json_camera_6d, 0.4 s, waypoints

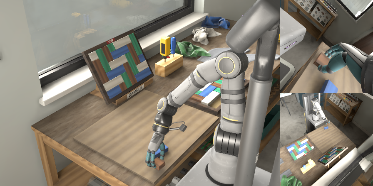R 68 266 1313, 13 89 44, -67 41 -62, 36, tips 13 15 104, 18 64 105, 3 64 105. Base. Camera 959, -3 -85 -52
{"arm": {"position": [0.068, 0.266, 1.313], "rotation": [0.729, 0.213, -0.650, -0.671, 0.406, -0.620], "gripper": 0.036, "thumb": [0.013, 0.015, 0.104], "index": [0.018, 0.064, 0.105], "middle": [0.003, 0.064, 0.105]}, "base": [0.000, 0.000, 0.000]}

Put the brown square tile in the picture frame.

{"arm": {"position": [0.076, 0.223, 1.308], "rotation": [0.729, 0.210, -0.651, -0.671, 0.406, -0.620], "gripper": 0.022, "thumb": [0.014, 0.028, 0.102], "index": [0.018, 0.054, 0.104], "middle": [0.003, 0.060, 0.104]}, "base": [0.000, 0.000, 0.000]}
